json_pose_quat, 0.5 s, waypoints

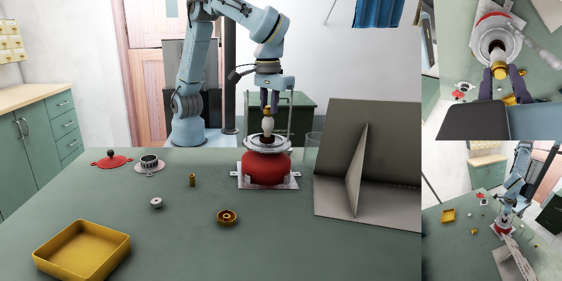R 468 277 205, 1 0 -100, 80 59 1, 26. Base. Camera 1184 180 405, -92 -7 -39, -6 100 -3
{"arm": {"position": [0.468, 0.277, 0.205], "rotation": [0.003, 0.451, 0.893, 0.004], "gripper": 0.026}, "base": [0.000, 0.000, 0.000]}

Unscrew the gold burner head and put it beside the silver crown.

{"arm": {"position": [0.475, 0.272, 0.206], "rotation": [0.005, 0.108, 0.994, 0.002], "gripper": 0.017}}
